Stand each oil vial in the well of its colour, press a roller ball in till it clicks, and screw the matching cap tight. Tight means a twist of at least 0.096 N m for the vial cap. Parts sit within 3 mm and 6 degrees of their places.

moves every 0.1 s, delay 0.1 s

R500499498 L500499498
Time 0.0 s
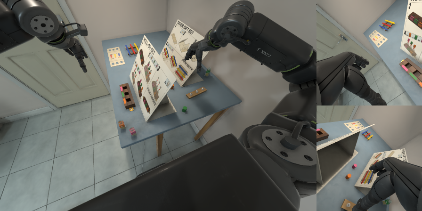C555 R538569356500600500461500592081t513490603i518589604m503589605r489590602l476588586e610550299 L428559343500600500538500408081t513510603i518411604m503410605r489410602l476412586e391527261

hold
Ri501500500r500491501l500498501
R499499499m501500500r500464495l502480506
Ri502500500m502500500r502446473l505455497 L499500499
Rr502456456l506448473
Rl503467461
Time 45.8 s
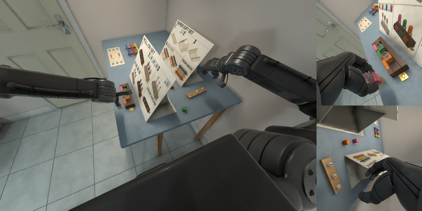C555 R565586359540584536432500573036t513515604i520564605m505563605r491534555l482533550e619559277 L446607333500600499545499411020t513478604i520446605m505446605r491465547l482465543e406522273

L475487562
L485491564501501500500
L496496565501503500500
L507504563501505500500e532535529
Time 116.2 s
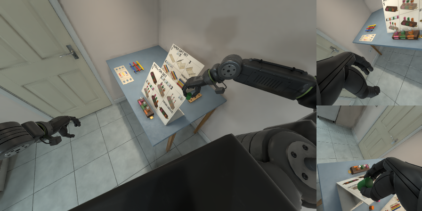C555 R538598336500600500408500538017t513525604i520554605m505554605r491536547l482535543e621552286 L408609294500600500505500400036t513485604i520437605m506437605r492466555l482468550e376546207

B500553476
B500546479
B500537483
B500528487
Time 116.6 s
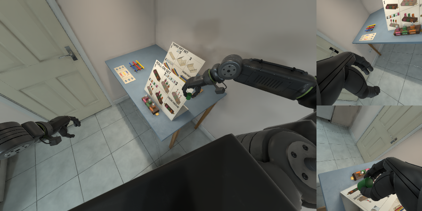C555 R539598336501600500408501538017t513525604i520554605m505554605r491536547l482535543e621552285 L409609294500600500505500400036t513485604i520437605m506437605r492466555l482468550e376546208

L504499500 B500517492
B500507497
B504502499
B510502497
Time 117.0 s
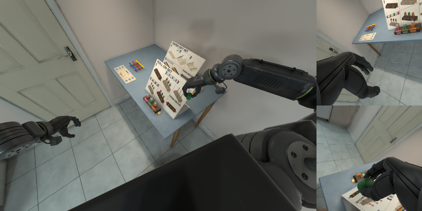C555 R539598336501600500408501538017t513525604i520554605m505554605r491536547l482535543e620552283 L409609294500600500505500400036t513485604i520437605m506437605r492466555l482468550e374546208

B516504495
B523506493
B529508491
B536509489
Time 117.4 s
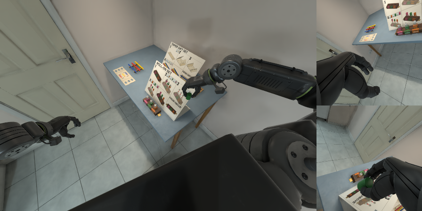C555 R538598336500600500408500538017t513525604i520554605m505554605r491536547l482535543e618552283 L408609294500600500505500400036t513485604i520437605m506437605r492466555l482468550e373546206

B541511487
B546512485
B550513484
B555513483
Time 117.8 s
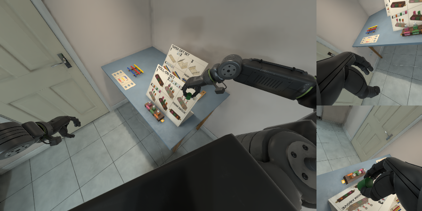C555 R538598336500600500408500538017t513525604i520554605m505554605r491536547l482535543e620552282 L408609294500600500505500400036t513485604i520437605m506437605r492466555l482468550e374546205

B558514482
B561515481
B563516481
B564517480
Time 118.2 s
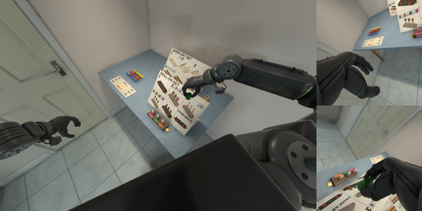C555 R538598336500600500408500538017t513525604i520554605m505554605r491536547l482535543e620552281 L408609294500600500505500400036t513485604i520437605m506437605r492466555l482468550e375546204

B565516480
B565516480
B564516481
B562516481
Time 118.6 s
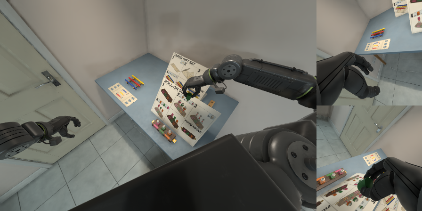C555 R538598336500600500408500538017t513525604i520554605m505554605r491536547l482535543e621552281 L409609294500600500505500400036t513485604i520437605m506437605r492466555l482468550e375546204

B560515481
B557514482
B553513483
B549513485
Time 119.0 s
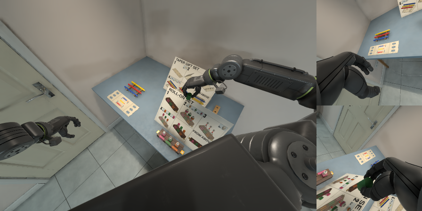C555 R538598335500600500408500538017t513525604i520554605m505554605r491536547l482535543e621552281 L409609294500600500505500400036t513485604i520437605m506437605r492466555l482468550e375546203

B544512486
B539510488
B533508490
B527507492
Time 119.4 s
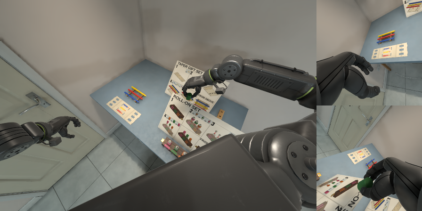C555 R539598335501600500408501538017t513525604i520554605m505554605r491536547l482535543e620552281 L409609294500600500505500400036t513485604i520437605m506437605r492466555l482468550e375546204

B521506493
B514504495
B507502498
hold
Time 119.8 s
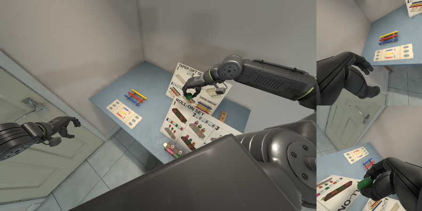C555 R539598335500600500408501538017t513525604i520554605m505554605r491536547l482535543e620552281 L409609293500600500505500400036t513485604i520437605m506437605r492466555l482468550e374546205

hold
hold
hold
hold
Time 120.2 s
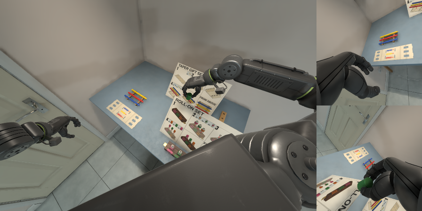C555 R538598336500600500408500538017t513525604i520554605m505554605r491536547l482535543e618552283 L408609294500600500505500400036t513485604i520437605m506437605r492466555l482468550e373546207

hold
hold
hold
R501501496
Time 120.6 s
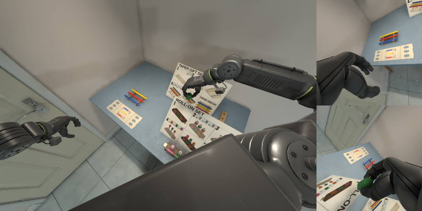C555 R538599335500600500408500538017t513525604i520554605m505554605r491536547l482535543e619552283 L409609294500600500505500400036t513485604i520437605m506437605r492466555l482468550e373546207

R499509489500496500500
R498520480500492500500
R496532468500486500500
R496540459500483500500
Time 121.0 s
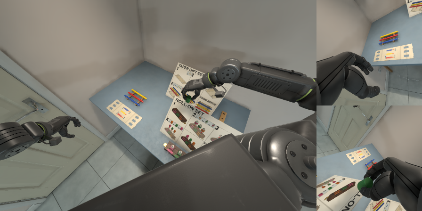C555 R538602332501600500406500533017t513525604i520554605m505554605r491536547l482535543e619552282 L409609294500600500505500400036t513485604i520437605m506437605r492466555l482468550e373546207

R495545453500480500500
R496548452500478500500
R496549452500477500500
R496550453500477500500
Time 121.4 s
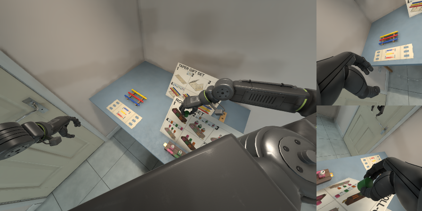C555 R536617318501600500401501511017t513525604i520554605m505554605r491536547l482535543e620553280 L409609294500600500505500400036t513485604i520437605m506437605r492466555l482468550e373546207

R497550453500478500500
R497550452500479500500
R497549451500480500500
R497547449500482500500
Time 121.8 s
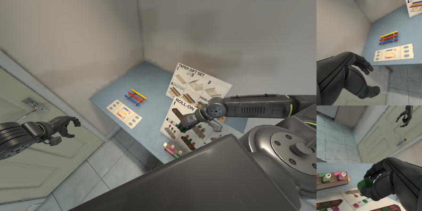C555 R535634303501600501401501487017t513525604i520554605m505554605r491536547l482535543e618553284 L409609294500600500505500400036t513485604i520437605m506437605r492466555l482468550e373546207

R497545450499483501500
R497544453499484501500e483522526
R497540463499486501500
R498534474499485500500
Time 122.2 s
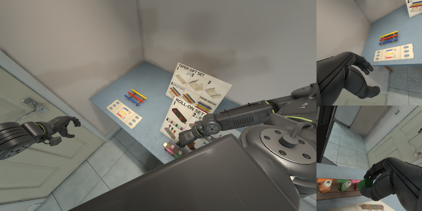C555 R534649288500600500405500468017t513525604i520554605m505554605r491536547l482535543e613557294 L409609294500600500505500400036t513485604i520437605m506437605r492466555l482468550e373546207

R499522486500474500500
R499511493500459500500e479514525
R499503497500447500500
R499500498499440500500
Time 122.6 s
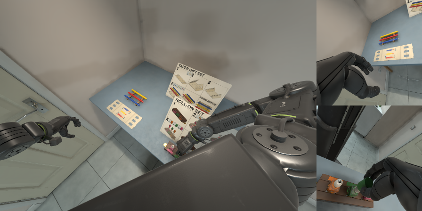C555 R534657283500600501420501440017t513525604i520554605m505554605r491536547l482535543e607564301 L408609294500600500505500400036t513485604i520437605m506437605r492466555l482468550e373546207

R499498499499438500500
R500498499499437500500e456512537
R500498500500437500500
R501499500500437500500
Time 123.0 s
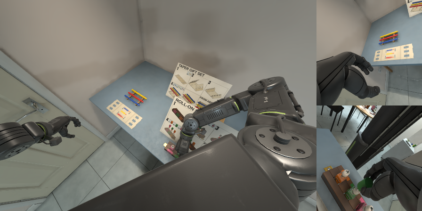C555 R533657282499600500477500403017t513525604i520554605m505554605r491536547l482535543e597569311 L409609294500600500505500400036t513485604i520437605m506437605r492466555l482468550e373546207

R501499500500437499500e444509533
R501499500500439499500e440505531
R501498501501455499500
R501498501501474499500
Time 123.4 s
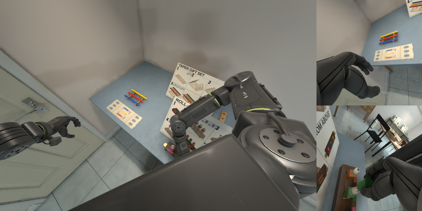C555 R534657282499600499545500411017t513525604i520554605m505554605r491536547l482535543e580572322 L409609294500600500505500400036t513485604i520437605m506437605r492466555l482468550e373546207

hold
hold
Ri498492498m500494498
hold
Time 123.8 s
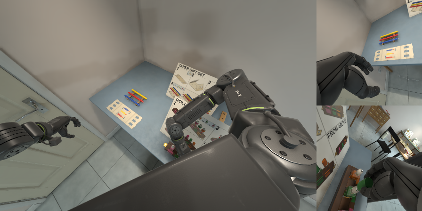C555 R534656282500600500557500418017t513525604i520554605m505554605r491536547l482535543e573572325 L409609294500600500505500400036t513485604i520437605m506437605r492466555l482468550e373546207

hold
R499504502
R498509503
R498513503
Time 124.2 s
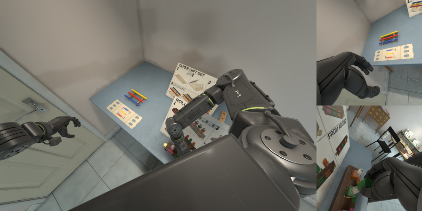C555 R534657283500600500557500418017t513525604i519554605m505554605r491536547l482535543e573572325 L409609294500600500505500400036t513485604i520437605m506437605r492466555l482468550e373546207

R499515501
R500514500
R501513499
R501510499
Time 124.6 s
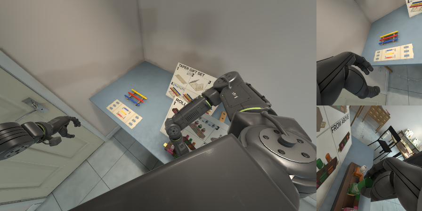C555 R533662283500600500557500418017t513525604i519554605m505554605r491536547l482535543e571574325 L409609294500600500505500400036t513485604i520437605m506437605r492466555l482468550e373546207

R501509499
hold
hold
hold
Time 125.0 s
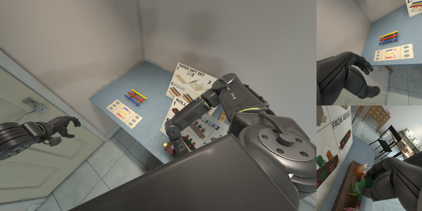C555 R533664283500600500557500418017t513525604i519554605m505554605r491536547l482535543e570576324 L409609294500600500505500400036t513485604i520437605m506437605r492466555l482468550e373546207

R501501500500522500500t501515496i499491497e517496495
R501501500500544500500t501516495m500493498
R500501500500563500500
R501501500500569500500
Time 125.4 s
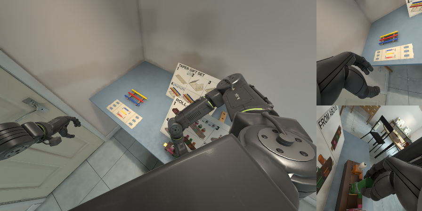C555 R533664283500600500533500406016t513525604i520554605m505554605r491536547l482535543e575575323 L409609294500600500505500400036t513485604i520437605m506437605r492466555l482468550e374546207

R501501500500571500500e557489468
R501501500501572500500
R500501501501572500500
R500500501501571501500
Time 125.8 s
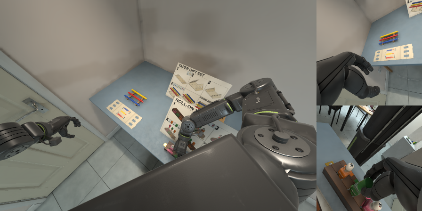C555 R533664283501600500457500410016t512525604i520553605m505554605r491536547l482535543e592572313 L409609294500600500505500400036t513485604i520437605m506437605r492466555l482468550e373546207

R500500500500564501500
R500500500500557502500
R499500499500551502500
R500500499500548502500
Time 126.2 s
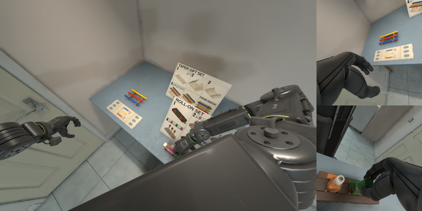C555 R532665284501600500408501460016t513525604i520553605m505554605r491536547l482535543e605570302 L408609294500600500505500400036t513485604i520437605m506437605r492466555l482468550e373546207

R501500499500548501500
R501500499501549501500
R500500500501555500500
R500500501502563501500t503517495m499493497
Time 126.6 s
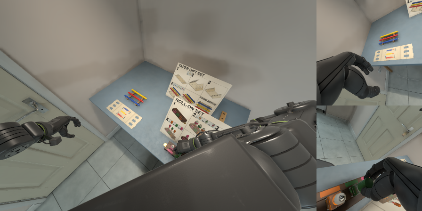C555 R533665283501600499401501512016t512525604i520553605m505554605r491536547l482535543e612573289 L409609294500600500505500400036t513485604i520437605m506437605r492466555l482468550e373546207

R499500502502569501500
R500500502502572501500
R500500501502573500500e487549450
R500500500502572500500e479554439
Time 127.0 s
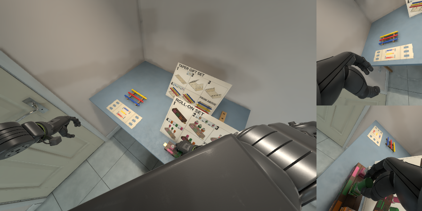C555 R532665284500600499435501576016t512524604i520553605m504553605r491536547l482535543e614582276 L408609294500600500505500400036t513485604i520437605m506437605r492466555l482468550e373546207

R499500500502569500500e469556421
R499500500501566500500e454554392
R500500500501565499500e426546364
R502500499500565499500t505517494e393534355
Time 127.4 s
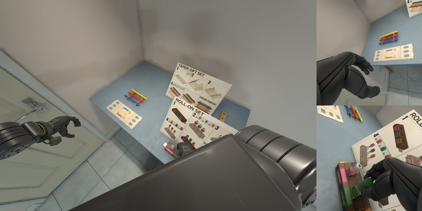C555 R531664285498600500506500600016t511524604i520553605m504554605r491536547l482535543e605599253 L408609294500600500505500400036t513485604i520437605m506437605r492466555l482468550e373546207

R504500498500555498500e390518383
R505500497500536497500e421506430
R503500498e459500470
hold
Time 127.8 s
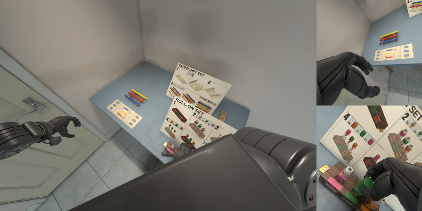C555 R533664285500600500558500582016t513525604i520554605m504554605r491536547l482535543e576607215 L409609294500600500505500400036t513485604i520437605m506437605r492466555l482468550e374546208

hold
hold
hold
Rt501516495i498490497
